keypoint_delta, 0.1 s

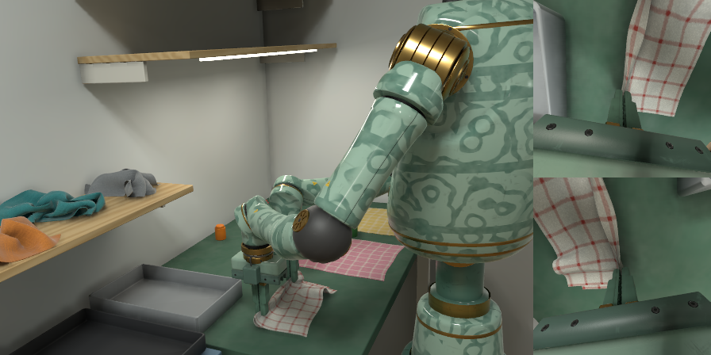R 33 549 1208, 1 100 0, -90 1 43, 2. L -39 550 1050, 1 100 1, 90 0 -43, 2. Base. Camera 579, -1 24 97, 100 5 0

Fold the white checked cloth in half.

R491509506495501502503501498 L490508504495501502503501498
